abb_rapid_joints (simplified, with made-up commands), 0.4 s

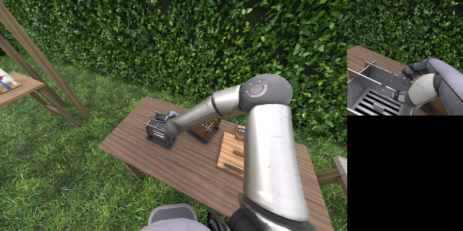R joints 125 15 36 115 40 54 -10, 546 -9 997, 38 39 -84, 82 -56 11, 24, tips 12 21 105, 20 58 106, 4 57 106, -8 34 51. Torso joints 826. Base. Camera 130 -8 1497, 66 -6 -75, -9 -100 0
MoveAbsJ [125.3,15.4,36.5,115.4,40.0,53.7,-10.1], v10, fine, tool0;
g_MoveTo 24.0;
Set_thumb [12.3,21.2,104.6];
Set_index [20.4,58.3,106.0];
Set_middle [4.3,57.4,105.5];
Set_ring [-8.4,34.1,51.0];
Set_torso [826.0];
Set_base [0.0,0.0,0.0];

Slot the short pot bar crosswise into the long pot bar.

MoveAbsJ [128.8,17.1,39.0,122.5,61.0,70.0,0.8], v200, fine, tool0;
g_MoveTo 27.9;
Set_thumb [12.4,19.0,104.5];
Set_index [20.5,59.6,105.2];
Set_middle [5.1,59.4,104.9];
Set_ring [-8.4,34.1,55.0];
Set_base [-0.2,0.0,0.0];
